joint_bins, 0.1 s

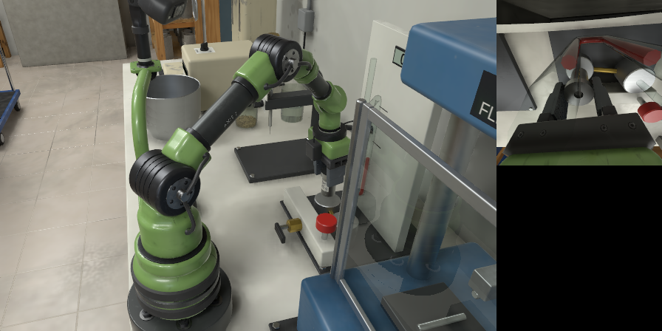R joints -29 55 79 -16 48 12, 358 190 107, 10 1 -99, 12 -99 0, 41. Camera -9 -487 605, 22 81 -54, 97 -26 0

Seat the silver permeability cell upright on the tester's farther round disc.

128 130 128 129 126 129 84
